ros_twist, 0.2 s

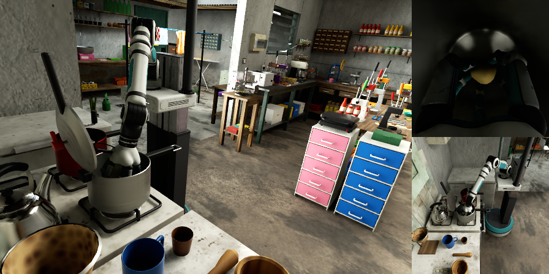R 534 479 61, 28 0 -96, -95 -18 -27, 45, tips 0 -24 146, 31 -10 146, 19 28 146, -20 26 146, -23 -7 147. Camera 903 1141 552, -72 -59 -37, -66 75 9

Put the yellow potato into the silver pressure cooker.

twist: {linear: {x: 0.000, y: 0.000, z: 0.000}, angular: {x: 0.00, y: 0.00, z: 0.00}}
gripper: {position: 0.045}
thumb: {thumb_x: 0.000, thumb_y: -0.011, thumb_z: 0.000}
index: {index_x: 0.006, index_y: -0.005, index_z: 0.000}
middle: {middle_x: 0.006, middle_y: 0.006, middle_z: 0.000}
ring: {ring_x: -0.005, ring_y: 0.005, ring_z: 0.000}
little: {little_x: -0.011, little_y: 0.000, little_z: 0.000}
